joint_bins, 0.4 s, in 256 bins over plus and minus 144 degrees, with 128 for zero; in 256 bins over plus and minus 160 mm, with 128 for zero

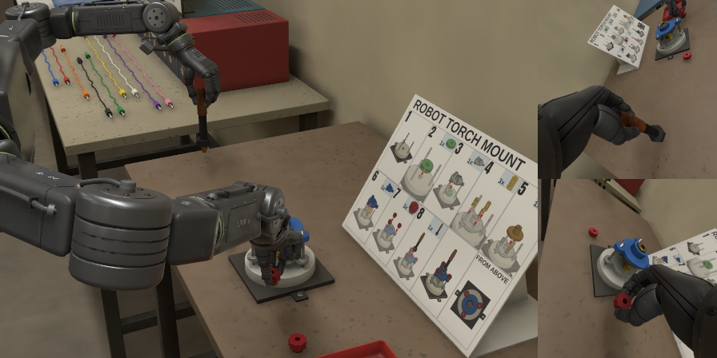R joints 102 58 -121 113 88 -32 -2, 481 -171 80, 0 -1 -100, 57 82 -1, 20, tips 13 21 104, 20 54 105, 5 53 104, -9 35 47, -18 35 43. L joints 102 87 -98 109 104 -58 -21, 463 360 190, 0 0 -100, -76 64 0, 15, tips 13 -24 104, 18 -53 106, 3 -50 105, -10 -45 102, -23 -46 92. Torso joints 705. Base. Camera 260 -1041 715, 22 86 -46, 97 -25 -2

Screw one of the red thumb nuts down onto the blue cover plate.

124 120 139 119 149 111 93 17 128 128 128 128 128 128 128 128 128 128 129 128 128 128 128 129 128 128 128 128 128 128 0 128 128 128 128 128 128 128 128 128 128 128 128 128 128 128 127 128 128 128
